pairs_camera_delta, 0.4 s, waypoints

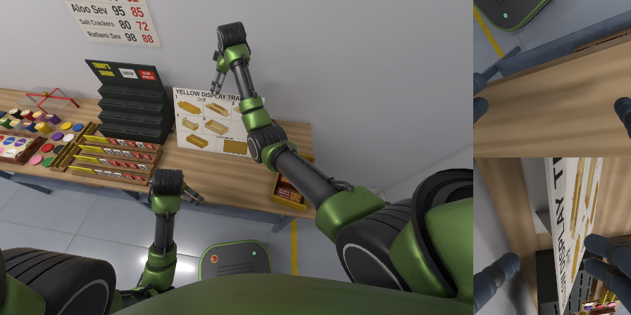R -84 -310 750, -35 51 78, -16 79 -59, 55, tips 0 -37 145, 12 36 146, -12 35 147. L -194 144 709, 24 48 85, -77 -43 46, 111, tips 0 64 146, 12 -64 147, -12 -64 147. Base. Camera 769, 0 -53 -85

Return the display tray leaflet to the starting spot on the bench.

R: position x=+2 y=+3 z=+4 grip=-2 thumb thumb_x=+0 thumb_y=+2 thumb_z=+0 index index_x=+0 index_y=-2 index_z=+0 middle middle_x=+0 middle_y=-2 middle_z=+0 | L: position x=+1 y=+0 z=+0 grip=-1 thumb thumb_x=+0 thumb_y=+0 thumb_z=+0 index index_x=+0 index_y=+0 index_z=+1 middle middle_x=+0 middle_y=+0 middle_z=+0 | base forward=+0 left=+0 turn_left=+0.0
